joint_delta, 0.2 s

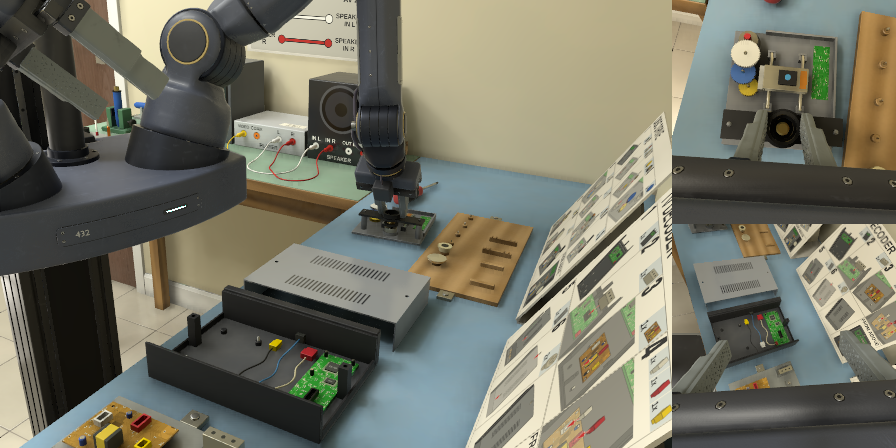R joints -17 5 -23 114 37 54 56, 415 -130 363, 24 70 -67, 95 -3 30, 110. L joints 28 40 -11 123 84 -41 169, 259 481 59, -21 50 -84, 92 39 0, 32. Torso joints 577. Base. Camera 883 -364 454, -62 68 -38, 73 69 4

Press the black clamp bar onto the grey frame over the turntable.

L500500500500500500500515 B500500500
